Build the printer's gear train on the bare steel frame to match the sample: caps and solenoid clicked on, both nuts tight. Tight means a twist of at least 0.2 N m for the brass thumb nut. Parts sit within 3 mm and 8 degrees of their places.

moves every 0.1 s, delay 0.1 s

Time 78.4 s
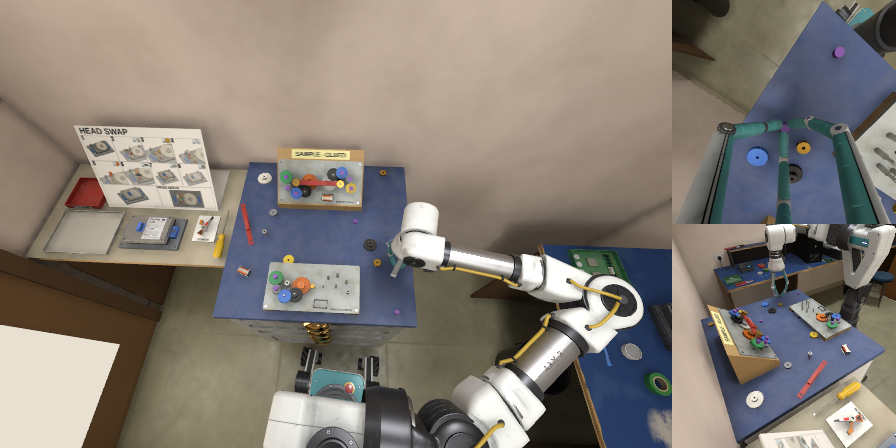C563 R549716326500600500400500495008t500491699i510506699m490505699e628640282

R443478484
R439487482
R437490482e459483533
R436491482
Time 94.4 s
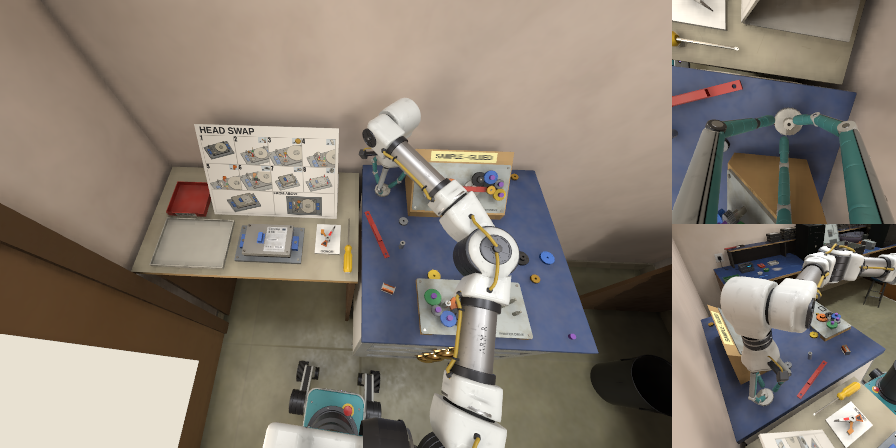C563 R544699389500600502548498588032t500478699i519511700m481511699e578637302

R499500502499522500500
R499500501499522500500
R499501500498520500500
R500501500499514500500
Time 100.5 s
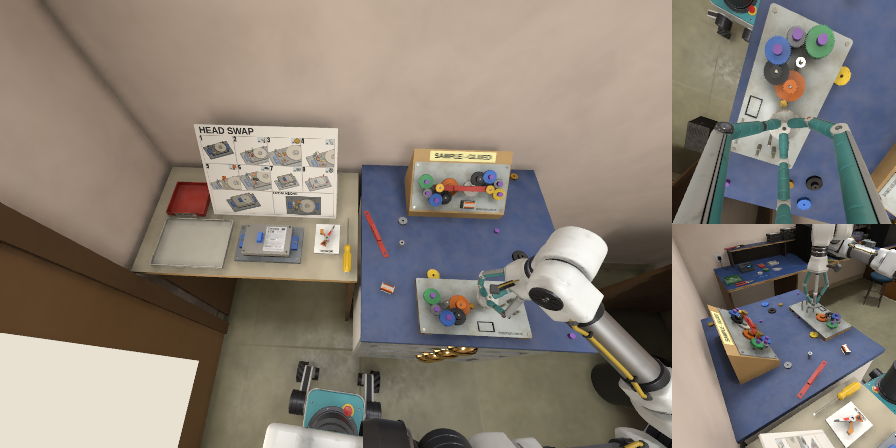C563 R604689292500600501519499598012t500489699i510507699m487507699e647648216

R500507498499499499500
hold
hold
hold
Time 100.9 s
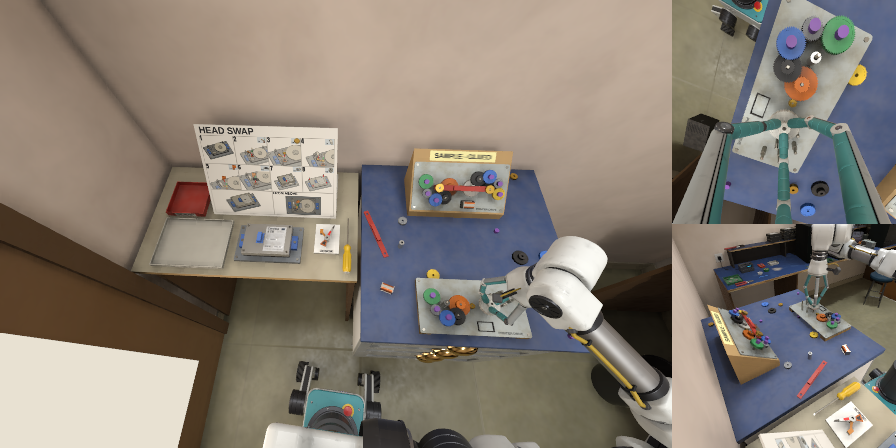C563 R605692291500600500517500598012t500489699i510507699m487507699e647648215

Rm516493494
hold
hold
R499498501
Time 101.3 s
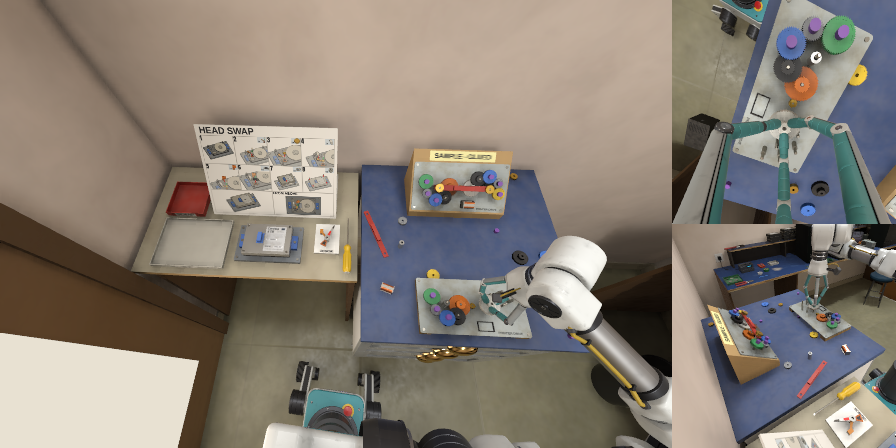C563 R605692291500600500518500598012t500489699i511507699m487507699e647648215

hold
hold
R498499499
hold
hold
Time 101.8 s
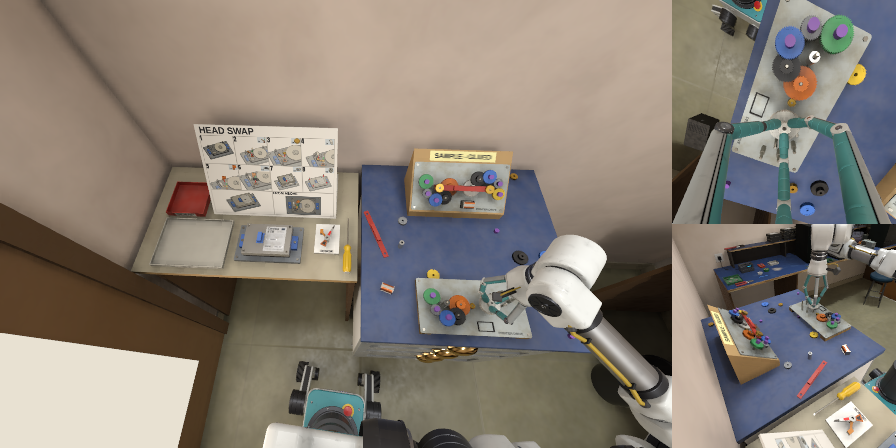C563 R605692291500600500518500598012t500489699i511507699m487507699e647648215

R497499499
R496500498
hold
R497501498
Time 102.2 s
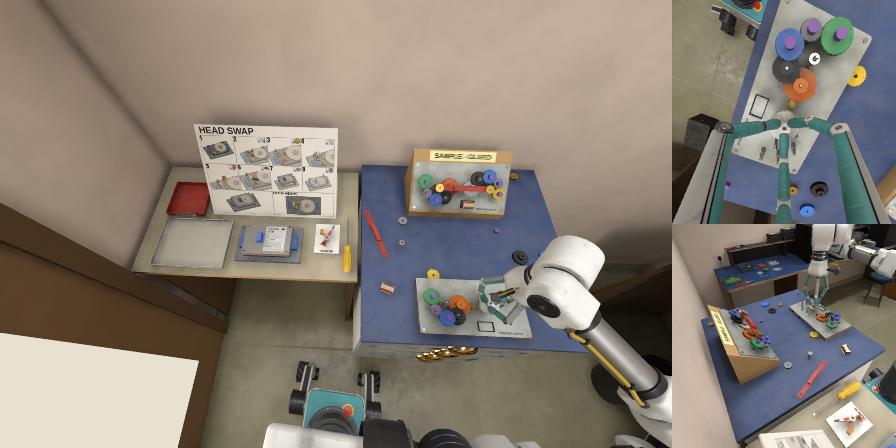C563 R604692291500600500518500598012t500489699i511507699m487507699e647648215

R499502499
R499503499
R499504499
R499506499t499507497
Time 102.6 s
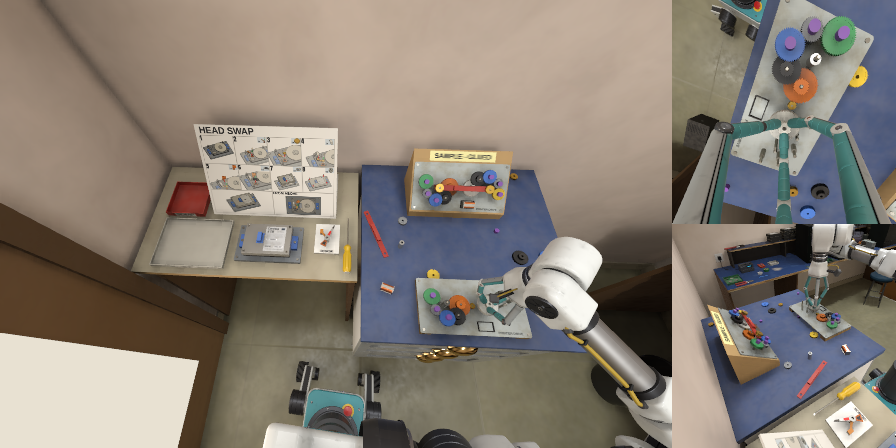C563 R604694291500600500518500598012t500489699i511507699m487507699e647649215

R498508499
R498510499
R498508499
R499506499
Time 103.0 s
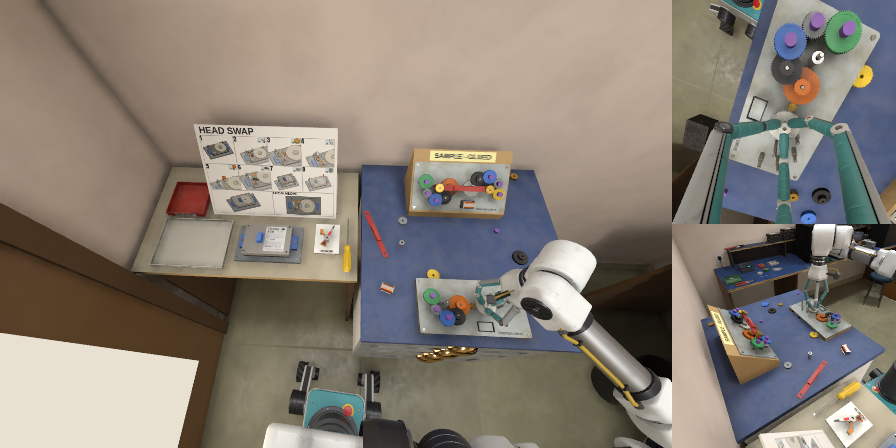C563 R604697291500600500518500598012t500489698i510507699m487507699e647650214

hold
hold
hold
Rt499505499i490496497m513494496
Rt500502500i497499499m504498499
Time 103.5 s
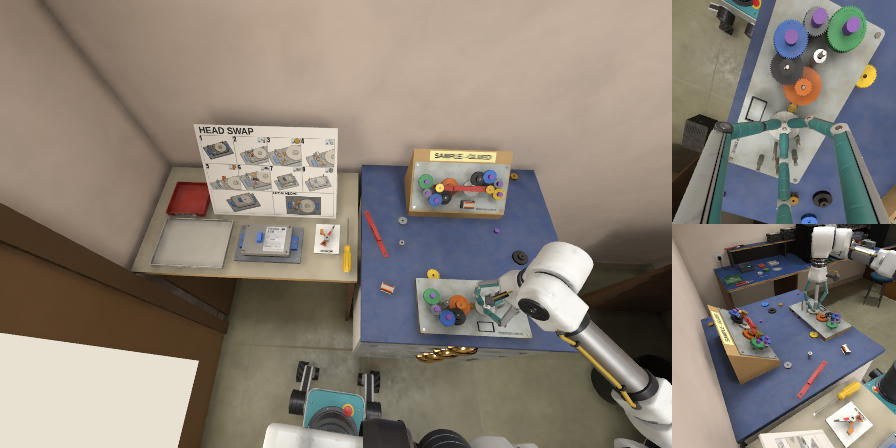C563 R604698291500600500518500598013t500489698i511507699m487507699e647650214

Rt500499500i501500500m499500500
Ri501501500m499501500
Rt500498500i501501500m499501500
Rt500498500i502501500m498501500
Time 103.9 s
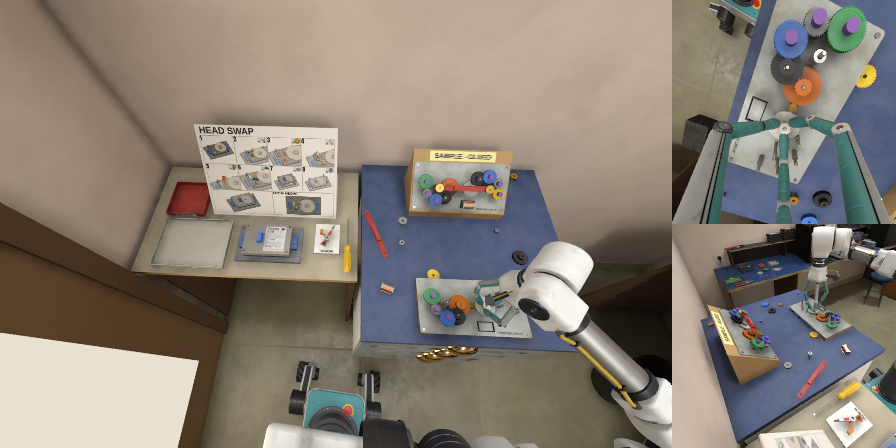C563 R604698291500600500518500598016t500487698i512508699m486508700e647650214

Rt500494500i506503500m495503500
Rt500493501i507503500m494503500
Ri505502500m495503500
Rt500497501m497502500
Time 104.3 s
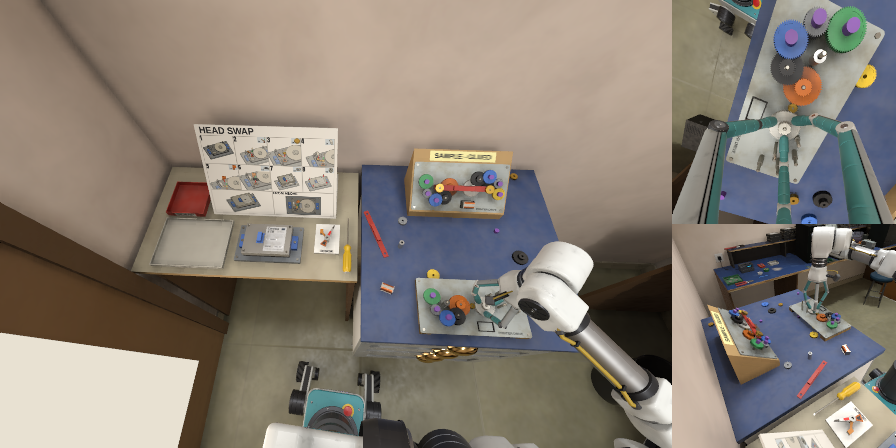C563 R604698291500600500518500598030t500480699i519511699m480511700e647650214

R499496499m499501500
R500485501t500499500m501500500
R504474505m502499500
R516470517
